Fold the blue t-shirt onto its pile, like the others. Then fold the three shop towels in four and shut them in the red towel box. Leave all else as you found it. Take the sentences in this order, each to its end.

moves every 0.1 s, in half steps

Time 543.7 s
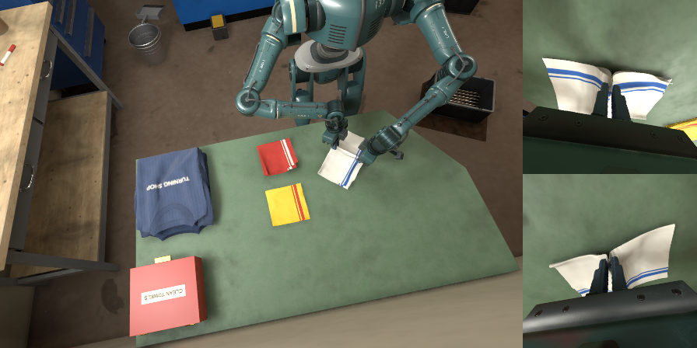C568 R556754380516598489559499581008e473693393 L579754362484598512440500420008e642682404

L500498500
R500500500
hold
hold
R500506500 L500506500498500498500
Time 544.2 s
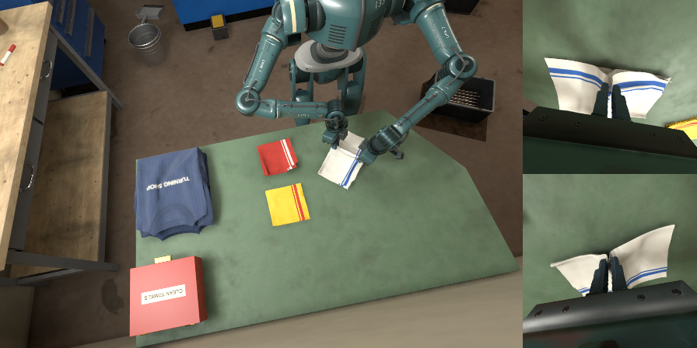C568 R556753380516598489559499581008e473693393 L579754362484598512440500420008e642681404

R500514500 L500514500498498498500
R500520500 L500518500498498496500
R500522500 L500518498498498496506
R500518500 L500514498498498498500
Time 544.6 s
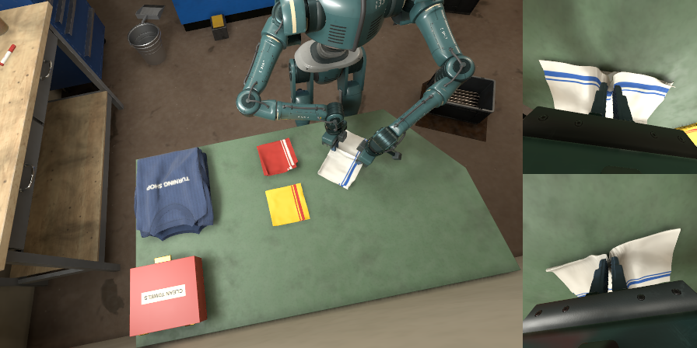C568 R556757380516598489559499581008e473695394 L579758362487599510441500419014e641683404

R500514500 L500508500498498498511
R500510500
R500508502 L502502502500500500512
R500508502
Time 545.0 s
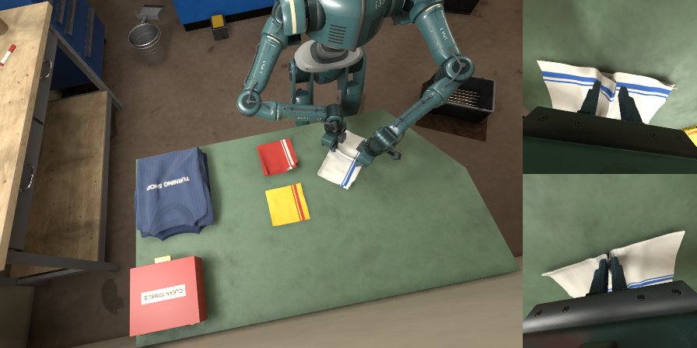C568 R556759380516598489559499581008e474696394 L579758362487599509442500419031e641683404

R500508500 L502502500500500500507
R500506498 L504504498
R500506500 L506506498
R500508500 L508508496
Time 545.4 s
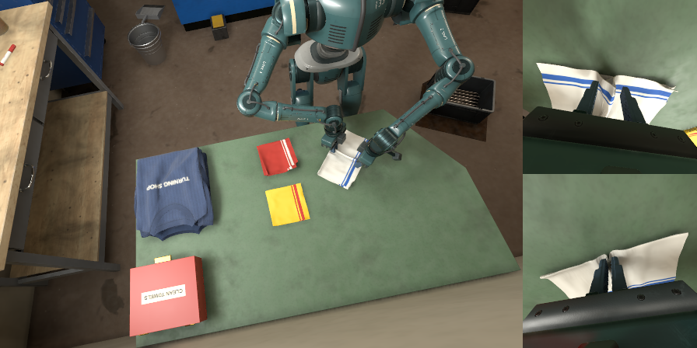C568 R556761380516598489559499581008e474697394 L580759362487599509442500419038e642684404

R500506500 L506510494
L504516496
L500520500
L500520500
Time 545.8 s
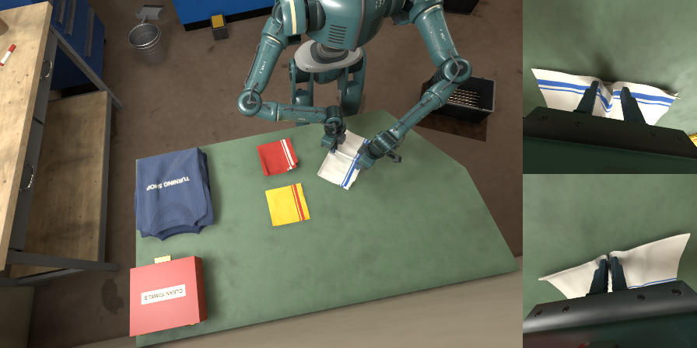C568 R556762380516598489559499581008e474697395 L581763361487599509442500419038e641685404

L500516500
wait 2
L500504500
hold
L500504502502500500505
